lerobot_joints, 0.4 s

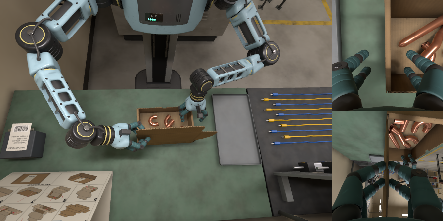R joints 89 39 -98 70 -38 64 7, 568 -85 178, -4 77 -64, -99 -11 -6, 0, tips 19 -8 127, 19 6 129, -19 7 125, -19 -11 127. L joints 55 43 -71 119 -134 90 -20, 461 126 66, 34 0 -94, 1 -100 0, 68, tips 19 42 131, 19 -42 131, -19 -42 131, -19 42 131. Torso joints 720. Base. Camera 667 -48 795, -31 7 -95, 4 100 6
{"right_j1.pos": 89.4, "right_j2.pos": 38.6, "right_j3.pos": -98.0, "right_j4.pos": 69.9, "right_j5.pos": -38.4, "right_j6.pos": 63.5, "right_j7.pos": 7.3, "right_grip.pos": 0, "right_thumb_x.pos": 18.8, "right_thumb_y.pos": -8.4, "right_thumb_z.pos": 127.1, "right_index_x.pos": 18.6, "right_index_y.pos": 6.0, "right_index_z.pos": 128.7, "right_middle_x.pos": -18.6, "right_middle_y.pos": 7.0, "right_middle_z.pos": 125.1, "right_ring_x.pos": -18.6, "right_ring_y.pos": -10.8, "right_ring_z.pos": 127.4, "left_j1.pos": 55.1, "left_j2.pos": 42.7, "left_j3.pos": -70.8, "left_j4.pos": 118.8, "left_j5.pos": -133.8, "left_j6.pos": 89.9, "left_j7.pos": -20.3, "left_grip.pos": 61, "left_thumb_x.pos": 18.5, "left_thumb_y.pos": 42.1, "left_thumb_z.pos": 131.0, "left_index_x.pos": 18.6, "left_index_y.pos": -42.0, "left_index_z.pos": 131.0, "left_middle_x.pos": -18.6, "left_middle_y.pos": -41.9, "left_middle_z.pos": 131.0, "left_ring_x.pos": -18.6, "left_ring_y.pos": 42.0, "left_ring_z.pos": 131.0, "t1.pos": 720.1, "forward.pos": 0.0, "left.pos": 0.0, "turn_left.pos": 0.0}

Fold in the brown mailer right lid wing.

{"right_j1.pos": 89.5, "right_j2.pos": 38.6, "right_j3.pos": -98.0, "right_j4.pos": 70.1, "right_j5.pos": -38.5, "right_j6.pos": 63.5, "right_j7.pos": 7.2, "right_grip.pos": 0, "right_thumb_x.pos": 18.7, "right_thumb_y.pos": 11.8, "right_thumb_z.pos": 115.7, "right_index_x.pos": 18.6, "right_index_y.pos": -31.4, "right_index_z.pos": 94.5, "right_middle_x.pos": -18.6, "right_middle_y.pos": -19.9, "right_middle_z.pos": 105.1, "right_ring_x.pos": -18.6, "right_ring_y.pos": 20.3, "right_ring_z.pos": 107.0, "left_j1.pos": 58.3, "left_j2.pos": 49.8, "left_j3.pos": -63.9, "left_j4.pos": 126.5, "left_j5.pos": -125.4, "left_j6.pos": 92.7, "left_j7.pos": -21.6, "left_grip.pos": 61, "left_thumb_x.pos": 18.5, "left_thumb_y.pos": 42.0, "left_thumb_z.pos": 131.0, "left_index_x.pos": 18.6, "left_index_y.pos": -41.7, "left_index_z.pos": 130.7, "left_middle_x.pos": -18.6, "left_middle_y.pos": -42.9, "left_middle_z.pos": 131.6, "left_ring_x.pos": -18.6, "left_ring_y.pos": 42.7, "left_ring_z.pos": 131.0, "t1.pos": 720.2, "forward.pos": 0.0, "left.pos": 0.0, "turn_left.pos": 0.0}
